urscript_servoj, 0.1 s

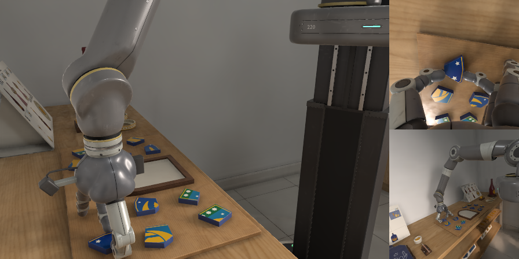R joints 22 72 11 79 -32 37 99, 651 -157 20, -1 -3 -100, -30 -95 3, 36, tips 0 -31 158, 30 114 166, 0 28 159, -30 113 167. Torso joints 901. Camera 904 282 387, -70 -64 -31, -68 74 -1
servoj([0.3772, 1.2498, 0.1901, 1.3727, -0.5653, 0.6482, 1.7344])
rq_move(195)
set_thumb([0.000, -0.031, 0.158])
set_index([0.030, 0.114, 0.166])
set_middle([0.000, 0.028, 0.159])
set_ring([-0.030, 0.113, 0.167])
set_torso([0.901])

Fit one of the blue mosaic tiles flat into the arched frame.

servoj([0.3763, 1.2510, 0.1896, 1.3717, -0.5654, 0.6482, 1.7349])
rq_move(220)
set_thumb([0.000, -0.028, 0.157])
set_index([0.030, 0.113, 0.167])
set_middle([0.000, 0.024, 0.158])
set_ring([-0.030, 0.117, 0.164])
